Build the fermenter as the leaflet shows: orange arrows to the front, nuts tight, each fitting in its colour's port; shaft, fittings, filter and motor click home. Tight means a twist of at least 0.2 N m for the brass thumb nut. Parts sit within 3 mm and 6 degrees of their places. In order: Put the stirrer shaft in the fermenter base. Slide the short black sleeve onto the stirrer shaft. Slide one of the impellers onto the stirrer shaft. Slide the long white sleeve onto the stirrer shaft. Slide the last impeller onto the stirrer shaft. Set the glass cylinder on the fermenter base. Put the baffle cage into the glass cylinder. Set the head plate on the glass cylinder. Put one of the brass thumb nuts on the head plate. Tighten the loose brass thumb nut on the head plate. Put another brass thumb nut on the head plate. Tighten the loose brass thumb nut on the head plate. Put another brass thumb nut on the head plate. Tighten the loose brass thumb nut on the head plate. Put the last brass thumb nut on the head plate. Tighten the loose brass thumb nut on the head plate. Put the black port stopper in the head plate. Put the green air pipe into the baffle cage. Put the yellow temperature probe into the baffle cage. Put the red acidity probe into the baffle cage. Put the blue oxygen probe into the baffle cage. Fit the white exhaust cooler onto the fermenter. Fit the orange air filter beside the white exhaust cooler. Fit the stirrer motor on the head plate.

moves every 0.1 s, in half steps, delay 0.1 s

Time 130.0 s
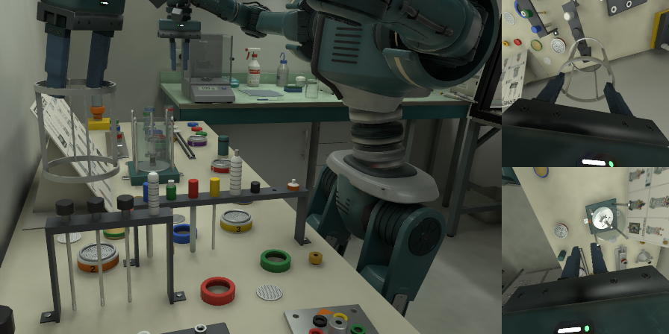C519 R453533554500600500405500467021e505499604 L445525388480598504481500402074e527488371

B500492499
B500491499
B500490500
B500489500
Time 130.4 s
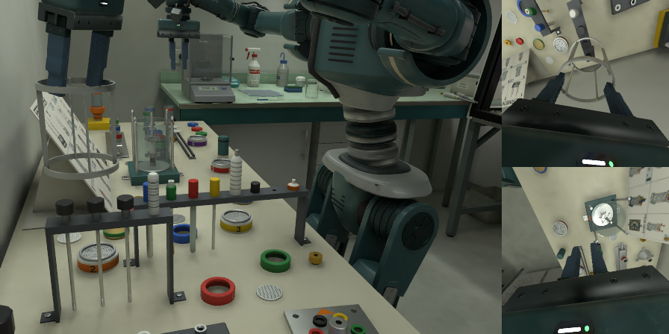C519 R451533558500600500405500468021e503499607 L444525391480598504481500402074e526488374

B500489500
B500489500
B500489500
B500489500
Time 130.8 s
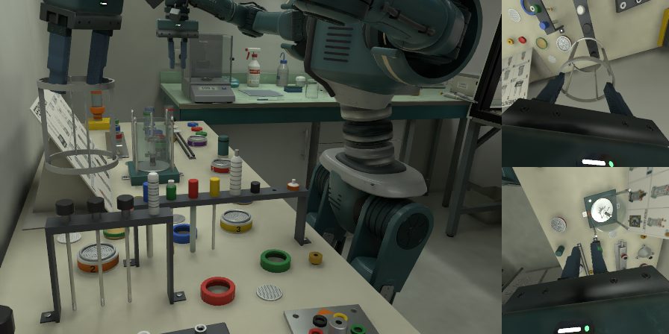C519 R450533562500600500405500467021e502499612 L442525396480598504481500402074e524488379

B500489500
B500489500
B500489500
B500489500
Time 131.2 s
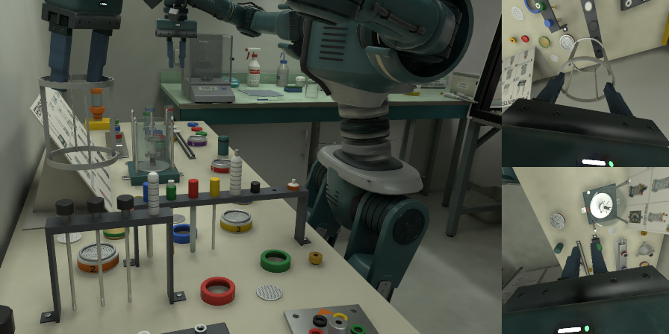C519 R448533567500600500405500468021e500499616 L441525400480598504481500402074e523488383

B500490500
B500490499
B500490499
B500490500
